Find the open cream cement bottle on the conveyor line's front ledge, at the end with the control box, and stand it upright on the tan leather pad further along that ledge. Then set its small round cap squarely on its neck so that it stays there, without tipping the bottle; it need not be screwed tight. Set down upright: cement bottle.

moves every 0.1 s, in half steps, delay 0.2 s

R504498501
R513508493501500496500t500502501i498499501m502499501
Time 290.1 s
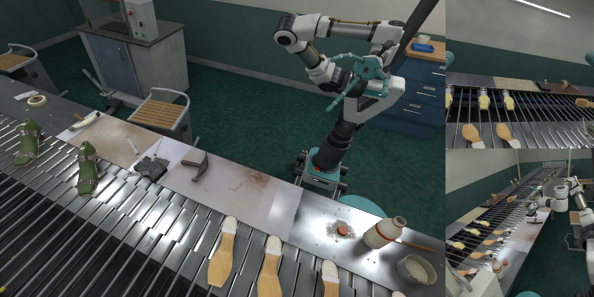C547 R594587397431507428432527568175t500404700i583548700m417548700e568577493

R526524481503500487500t500509503i488493504m512493504
R542544464506500474500t500502500i498499500m502499500
R555562450509498464500t500502498i499500498m501500498
R565574442510498458500t500500498i502501497m498501497
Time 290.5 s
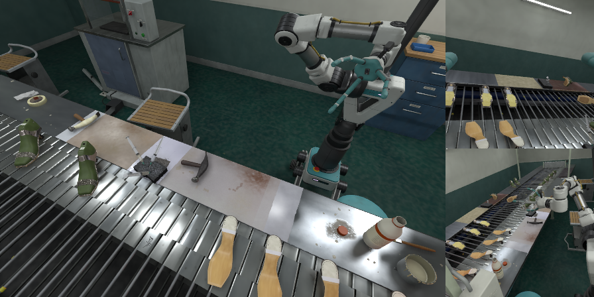C547 R597590394431512428434531568164t500410702i576544702m424544702e569577489

R569580439511498454500t500504499i498499499m502499499
R571582438511498454500t500505500i496498500m504498500e516520419
R571582438511498454500t500506500i495497500m505497500e515524424
R571582438511498454500t500506500
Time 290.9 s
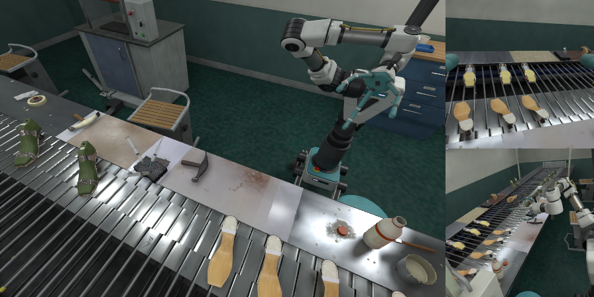C547 R607604384437532429442542570163t500413699i576544700m424544700e573578474

R568582437511498454500t500505500i496497500m504497500
R568584435513498453500t500505500i496497500m504497500
R566586435513498453500t500505500i495497500m505497500
R568584437510498452500t500505500i496498500m504498500
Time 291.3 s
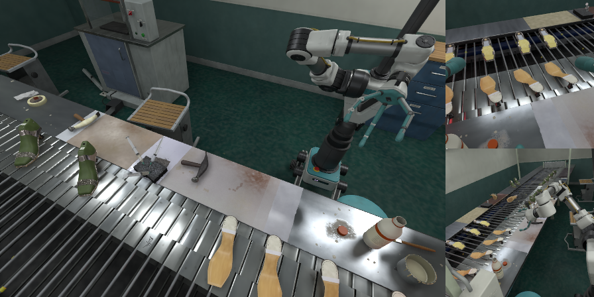C547 R619619374449551431454551573148t500420699i570540700m430540700e576583462

R568584437510498452500t500505500i495498500m505498500
R566584437510498452500t500505500i495498500m505498500
R566586435511498454500t500505500i495497500m505497500e498568447
R566586435511498454500t500505500i496497500m504497500e499568451
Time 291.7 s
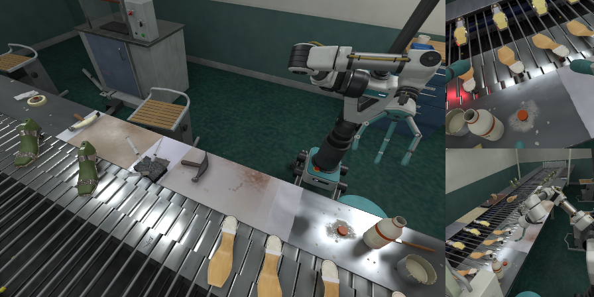C547 R630634364465567435468556576135t500427699i564537699m436537699e577592451

R566586435509498454500t500505500i495497500m505497500
R564586438509498454500t500505500i495497500m505497500
R562586438509498454500t500505500i495497500m505497500
R556576444508498459500t500505500i495497500m505497500
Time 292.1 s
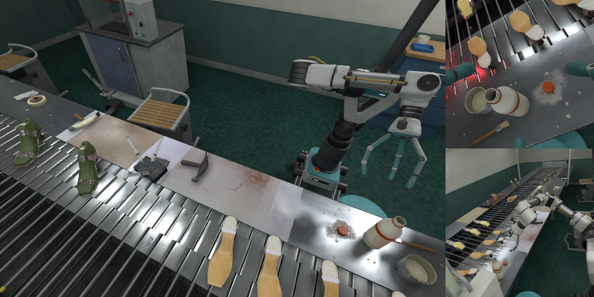C547 R642649353484578439482558579121t500433699i558533699m442533699e578603443

R548566452507498465500t500508500i490494500m510494500
R535546466504498474500t500516500i480489500m520489500
R522526482502498485500t500499500i501501500m499501500
hold
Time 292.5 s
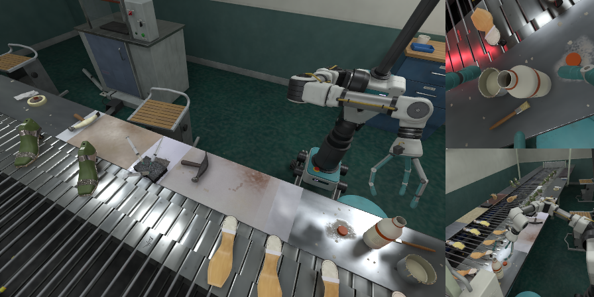C547 R650661345501582443493557582094t500445699i545526699m455526699e578614437

hold
hold
hold
hold
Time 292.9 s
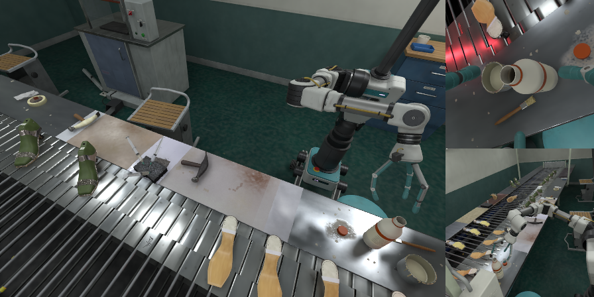C547 R652663344504582443495557582110t500438699i553531699m447531699e578616437

hold
R504496501
R505496503
hold
R505496503
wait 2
R504518484t500502500i498499500m502499500
R506538467
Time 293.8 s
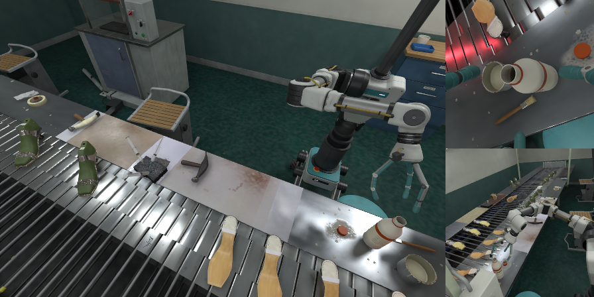C547 R652662344504582443495557582110t500438699i553531699m447531699e578616437

R506562451t500505500i494496500m506496500
R507572447t500502500i499499500m502499500
R506578453t500505500i495497500m505497500
R506582461t500501500i501500500m499500500
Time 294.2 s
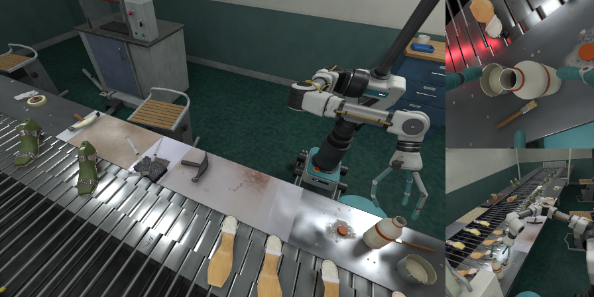C547 R653670338504582443495557582100t500442699i549528699m451528699e580620434

R505580472
R503574481i502501500m498501500
R503562489
R502548493e502522493
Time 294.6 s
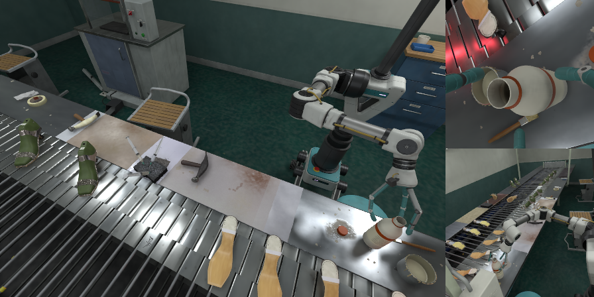C547 R653683332504582443495557582100t500444699i549528699m451528699e582627431

R503530495
hold
hold
Rt500503500i497499500m503499500
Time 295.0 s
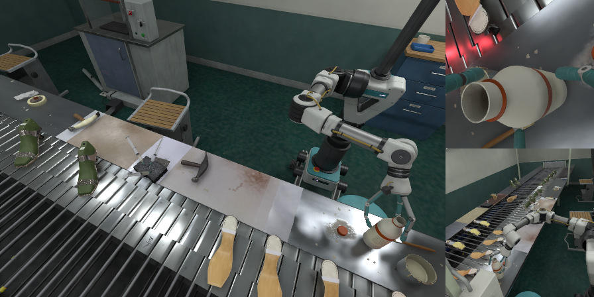C547 R653690331504582443495557582100t500444699i549528699m451528699e582630430

Rt500505500i495498500m505498500
Rt500505500
Rt500505500i496497500m504497500
Rt500505500i496497500m504497500
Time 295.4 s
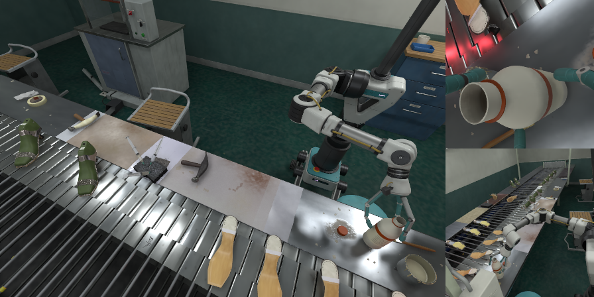C547 R653690331504582443495557582091t500448699i545526699m455526699e582630430

Rt500505500i496497500m504497500
Rt500505500i496498500m504498500
Rt500505500i496498500m504498500
Rt500505500i496498500m504498500
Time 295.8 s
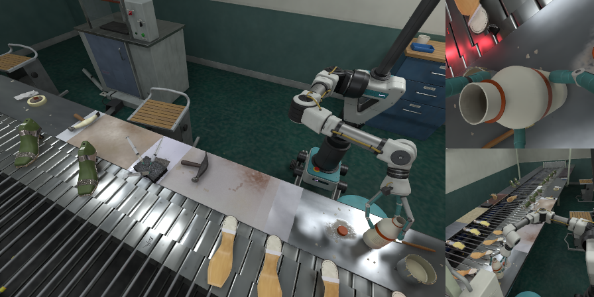C547 R653690331504582443495557582080t500454699i541523699m460523699e582630430

Rt500501500i496498500m504498500
Rt500499500i499500500m504498500
Rm504498500
Rt500505499i494497499m505497499
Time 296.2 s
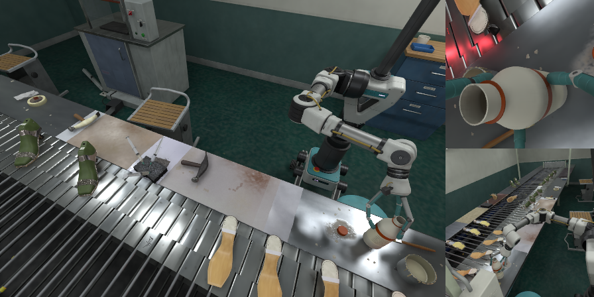C547 R653690331504582443495557582074t500456699i538522699m464521699e582630430

Rt500516497i480488496m518489496
Rt500527494i467481491m531482491
Rt500529494i464479490m536480489
hold
Rm537480489
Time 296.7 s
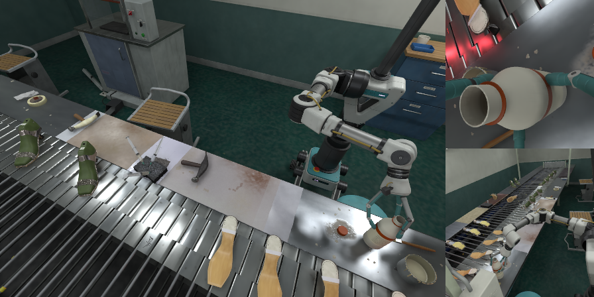C547 R653690331504582443495557582068t500460698i536521699m465520699e582630430

Rt500526495i464480490
hold
hold
R503480503
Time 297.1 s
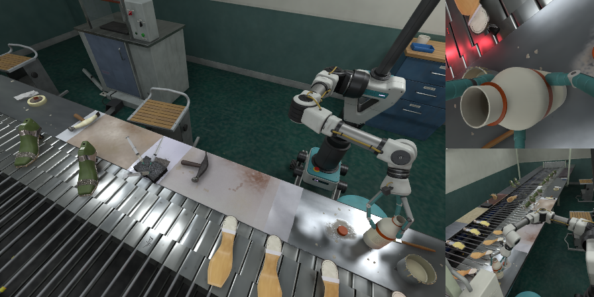C547 R653690331504582443495557582068t500460698i536521699m466520699e582630430

R502458508
R503422512i463481489
R500394516
R488378526501504502500
R471376532501508502500
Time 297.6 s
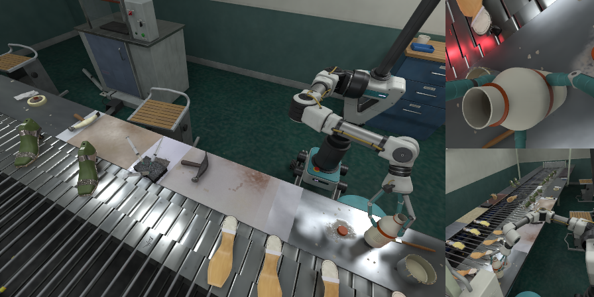C547 R653683332504582443495557582068t500461698i536522699m466521699e582626431

R443388544500512500500
R420408550500516500500
R399430555500520500500
R390448560500524500500e438478572
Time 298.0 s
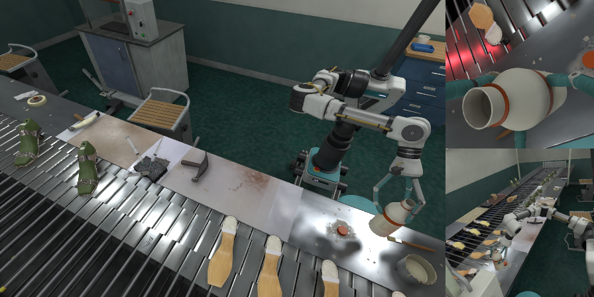C547 R647665337501582443498557582068t500462698i536522699m465521699e578617437

R383458559500524500500t500524495i463480489m538479488e439482576
R381462560500526500500
R381466560501524502500
R381466560501526502500
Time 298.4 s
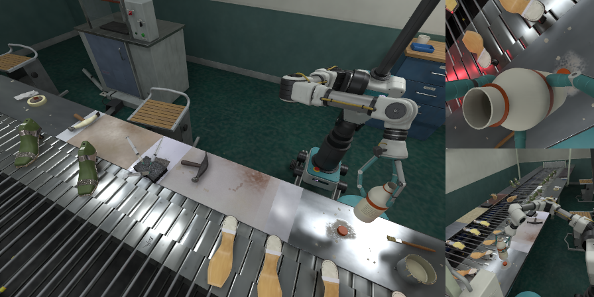C547 R629657346494582443508557581068t500462698i536522699m466521699e568614449

R381466560501524502500
R383466559500526500500
R381466560500526500500
R381466560500526500500
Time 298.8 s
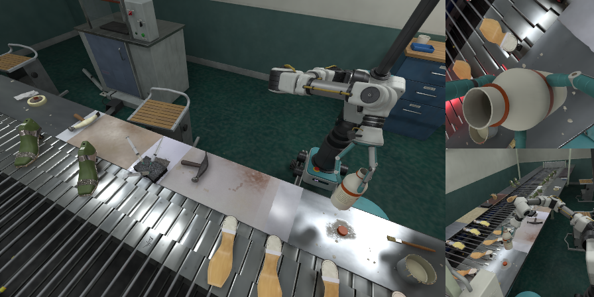C547 R608652356486582444519557580068t500462698i536522699m466521699e559614462

R381466560502524501500i462481489e466502577
R383466559501524502500e469504578
R383466559501524502500e473502577
R383466559500526500500m537480488e474508575
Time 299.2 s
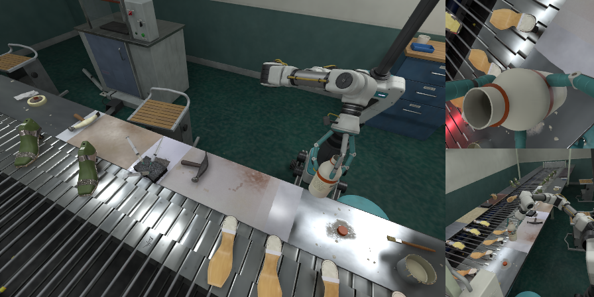C547 R588647365479582447530557576068t500462698i536523699m466521699e554614474

R381466560500526500500e479508570
R381466558500526500500e482508565
R381464558501526502500e485508562
R381464560501526502500e488506557
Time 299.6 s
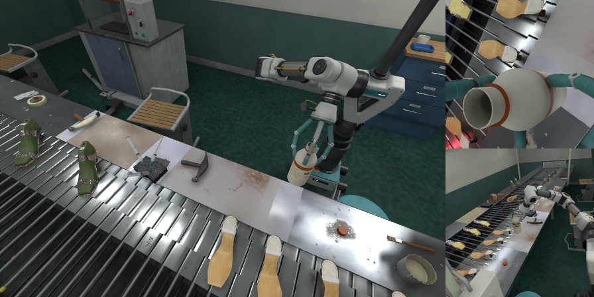C547 R568643375472582450541557571068t500462698i535523699m465521699e550615486

R383466558501526502500e489510554
R385468557501524502500e492506548
R396470552501522502500i462481489m538481488
R411472546501518502500
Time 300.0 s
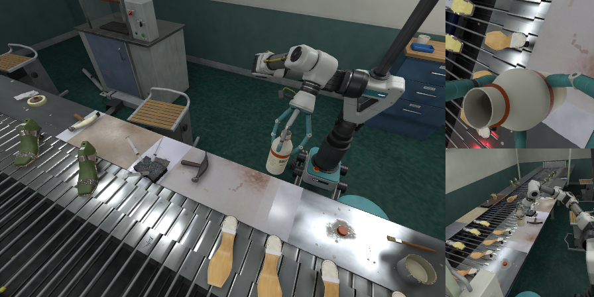C547 R548638384465582455550557565068t500462698i535523699m465521699e548616495

R442478532500514500500
hold
R493492506
hold
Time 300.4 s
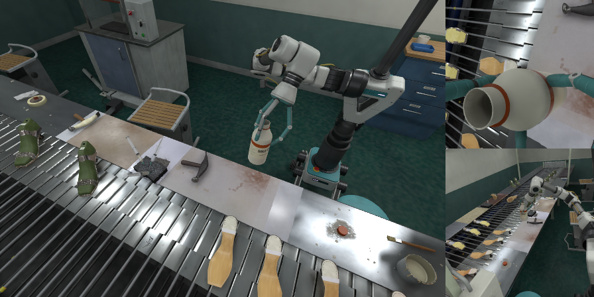C547 R533634391461582459556557560068t500462698i536523699m466522699e548616499

hold
hold
hold
hold
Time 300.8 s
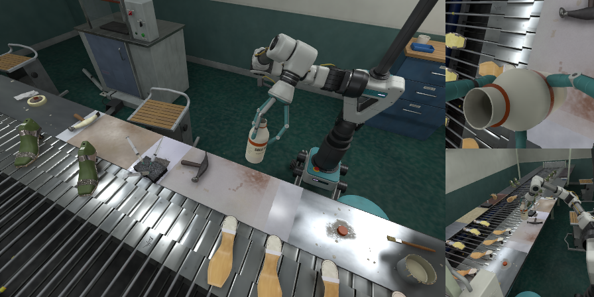C547 R533634392460582459557557559068t500462698i535523699m466522699e548616499

R506494500t499523495i461482488m537482488
hold
hold
hold
